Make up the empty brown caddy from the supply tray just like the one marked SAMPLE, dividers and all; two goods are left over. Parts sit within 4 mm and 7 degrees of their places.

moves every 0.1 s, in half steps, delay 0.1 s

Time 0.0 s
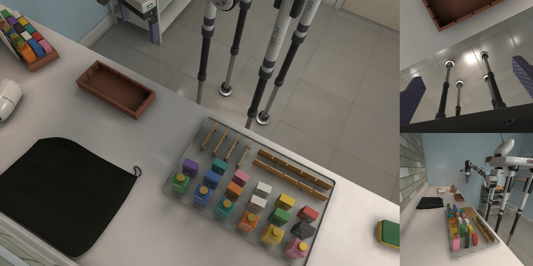C562 R465663418500600500425500566110e458624506

hold
B500502500
B501508500
B502517500
B503525500
B503532500
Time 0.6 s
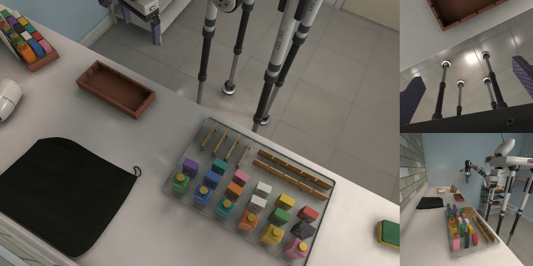C562 R468663415501600500425500566110e460624504

B504537500
B504540500
B504540500
B504539500
B504536500
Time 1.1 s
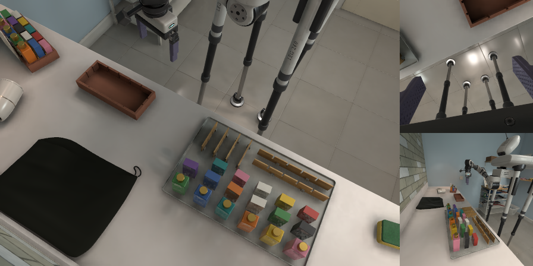C562 R481663401500600500425500566110e472624490

B503531500
B502525500
B502517500
hold
hold
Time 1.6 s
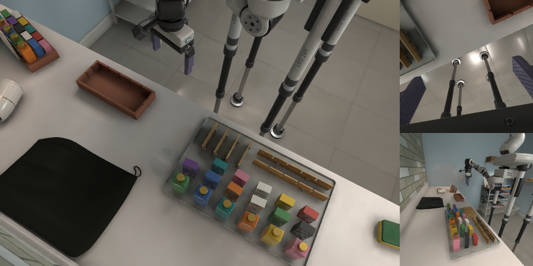C562 R490663391500600500425500566110e482624479

hold
hold
hold
hold
hold
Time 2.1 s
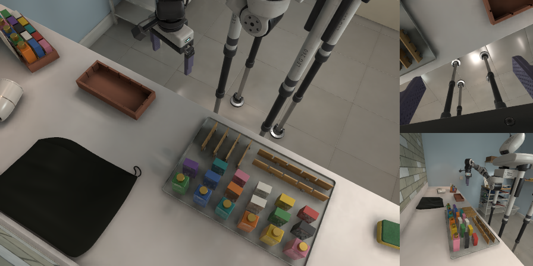C562 R489663391500600500425500566110e482624479

R502486499
R507474496500502500460
R527466483500512500460e501476479
R551472469500522500460e488480459
R578496455500530500500e485476445
R589526447500536500460e473492431
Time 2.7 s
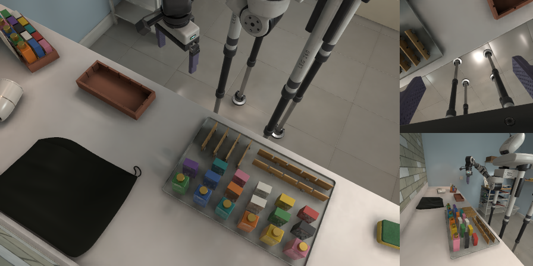C562 R497657387500600500432500574100e481619472

R595542444500538500460e464504413
R596544443499538498460e462510400
R596544443499538498460e465514390
R599544444499538498464e466524375
R599544444499538498500e473532363
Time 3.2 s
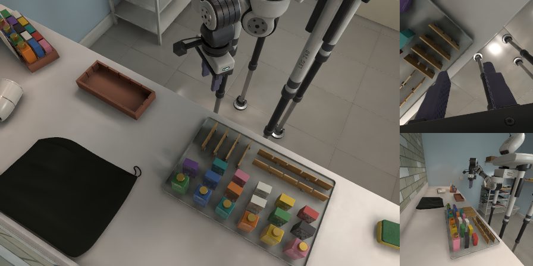C562 R518666374500600501457499590036e474620452

R596542443497540499500e490522363
R596544443497540499500e503520363
R596542443500538500500e515518361
R596544443499538498500e529522361
R596544443499538498500e536528366
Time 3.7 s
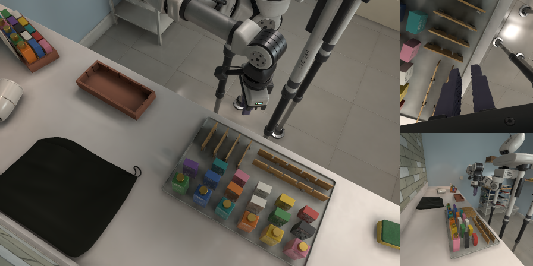C562 R543677361500600500489499599014e473625417

R597542445497540499500e548516376
R597542445498540501500e561504384
R596542443498540501500e564518390
R595544444499538498500e568528397
R590550444499536498500
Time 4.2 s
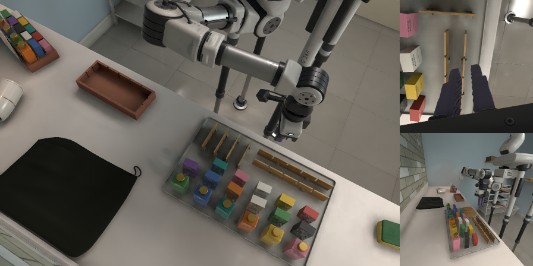C562 R568688347499600500524500597014e486629385

R584556449499534498500
R561568461497526499500
R537576476497516499500
R514566488
R504544495
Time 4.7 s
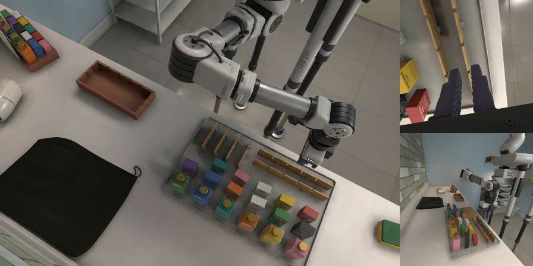C562 R586703336500600500547500588014e502635367

R499520498
R500508500500502500500
hold
R500500500500500500500
hold
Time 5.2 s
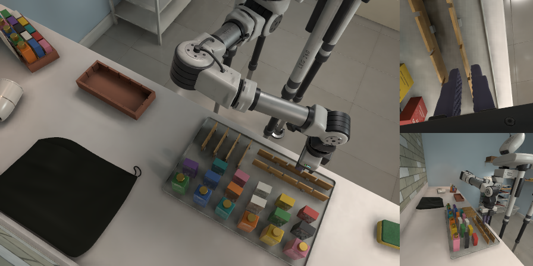C562 R587709336500600500548500588014e502638366

R496502502
R493510504
R490518503
R494522501
R498526501
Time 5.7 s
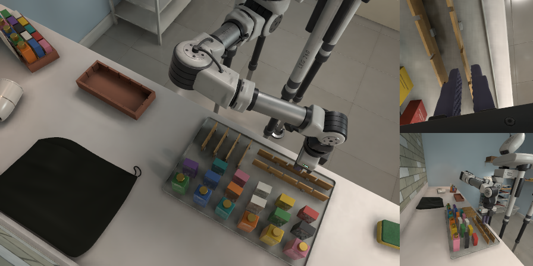C562 R585711336500600500548500588014e501639367

R500530500
R500530500
R500522500
R500510500
hold
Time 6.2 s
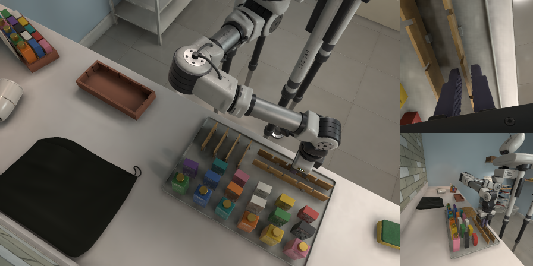C562 R585718336500600500548500588014e501642366

hold
R500500500500500500486
hold
hold
hold
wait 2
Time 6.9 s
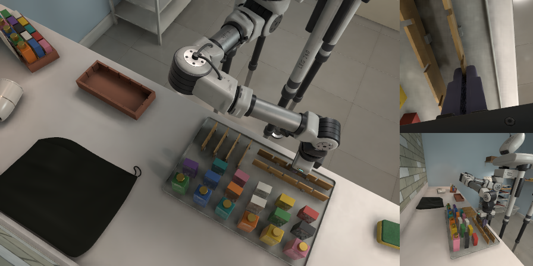C562 R585718336500600500548500588003e501642366

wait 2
R500486500
R500468500
R498438501
R491418505
R465416516
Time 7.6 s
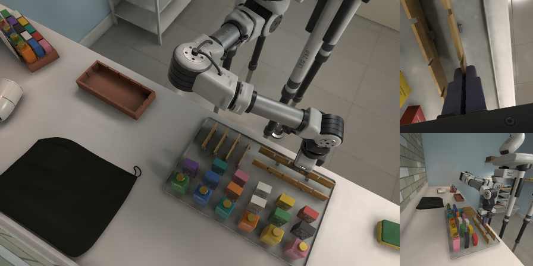C562 R585712336500600500548500588002e501639367

R433432531
R407460542
R394482548
R391496550503502501500
R389498551e422518611
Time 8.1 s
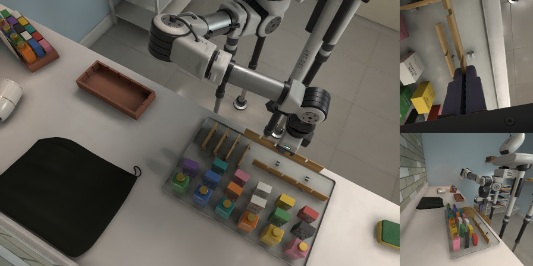C562 R568697344500600499548500588002e486632384

R389496551e431520618
R389496551500502500500
R389498551
R389498551
R389498551
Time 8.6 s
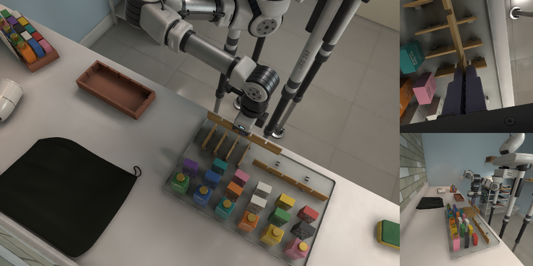C562 R540697357501600500549500587002e470636414

R389496551501502502500
R389496551
R389496551
R389498551
R389498551503502501500
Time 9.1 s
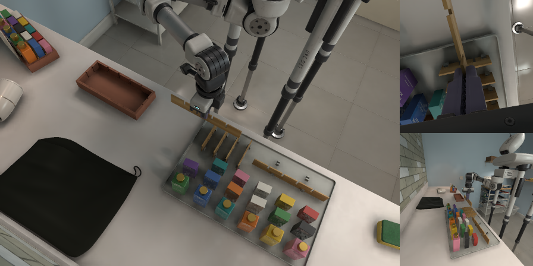C562 R512696369501600500550500587002e466642448

R389496551
R389496551
R391496550
R391498550500502500500
R389498551
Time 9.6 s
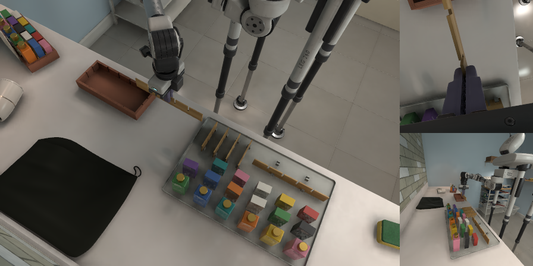C562 R484695382501600500550499586002e471648471

R389498551
R391498550501502502500e518492531
R391498550e518476527
R391498550e515478519
R395506550e507496510
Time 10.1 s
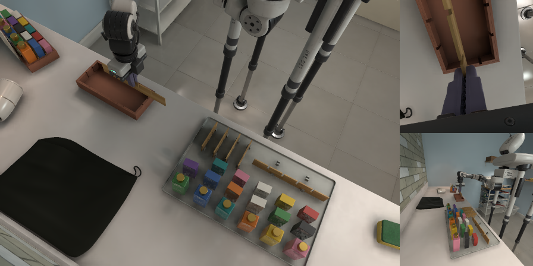C562 R456694395501600500552499586002e476648482

R417534539e500520504
R443560525e496534502
R472560510
R490544503
R500522500
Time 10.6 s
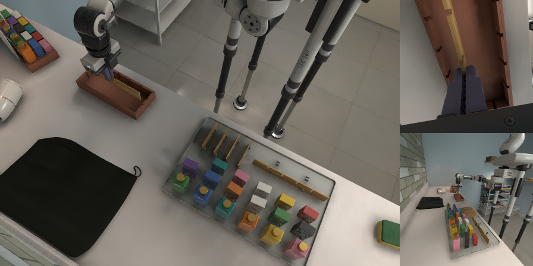C562 R437703403501600500552499586002e477652484

hold
hold
hold
R503502496502498499500
R504506495502496499500
R504510498
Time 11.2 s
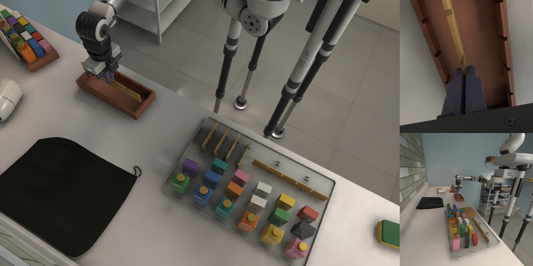C562 R437706403501600500552499586002e477653484

R502510499
R500510500
R500510500
R500514500
R500516500
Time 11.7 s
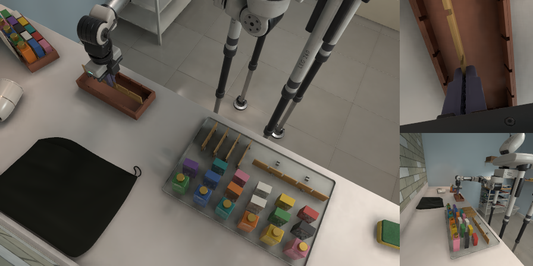C562 R437709403501600501550499586002e477654483

R500512500
hold
hold
hold
R500508500
R500514500
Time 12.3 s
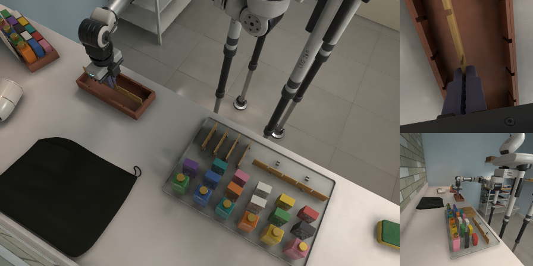C562 R437711403501600501550499586002e477655483

R502520499
R502520499
R500518500
R500514500
R500510500
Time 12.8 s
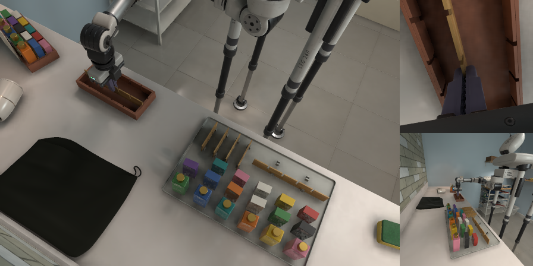C562 R438715403501600501550499586002e477657484

R500506500498500501512
hold
R500500500500500500500
hold
hold
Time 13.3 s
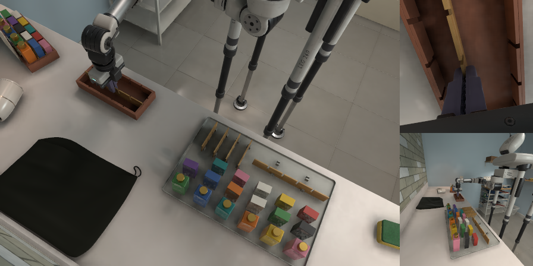C562 R438717403501600500550500586002e477658484

hold
hold
hold
R500486500
R500468500
R502440499
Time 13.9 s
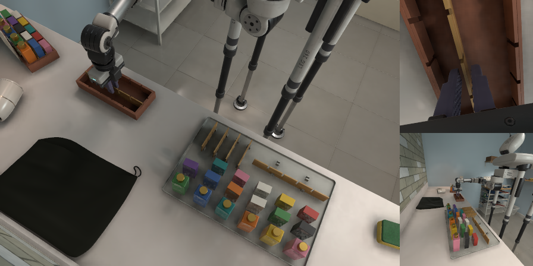C562 R438715403501600501550499586014e477658484

R511420494
R539422480
R568440462
R591468450
R602488445
